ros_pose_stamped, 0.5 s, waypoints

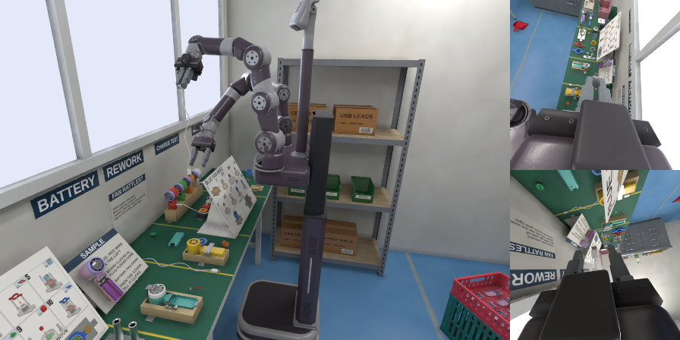R 378 192 340, 6 71 -70, -100 8 0, 48. L 385 285 678, 1 77 -64, 100 -1 0, 11. Base. Camera -110 1337 744, 19 -92 -33, -98 -20 2
right_pose: {position: {x: 0.3776, y: 0.1915, z: 0.3398}, orientation: {x: -0.624, y: 0.678, z: 0.263, w: 0.286}}
right_gripper: {position: 0.0476}
left_pose: {position: {x: 0.3847, y: 0.2851, z: 0.6784}, orientation: {x: -0.643, y: -0.636, z: -0.304, w: 0.300}}
left_gripper: {position: 0.0112}
base: {forward: 0.0000, left: 0.0000, turn_left: 0.000}

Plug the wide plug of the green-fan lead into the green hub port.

right_pose: {position: {x: 0.3776, y: 0.1915, z: 0.3397}, orientation: {x: -0.625, y: 0.677, z: 0.263, w: 0.286}}
left_pose: {position: {x: 0.3841, y: 0.2842, z: 0.6784}, orientation: {x: -0.643, y: -0.636, z: -0.304, w: 0.300}}
left_gripper: {position: 0.0000}
base: {forward: 0.0001, left: -0.0001, turn_left: 0.000}
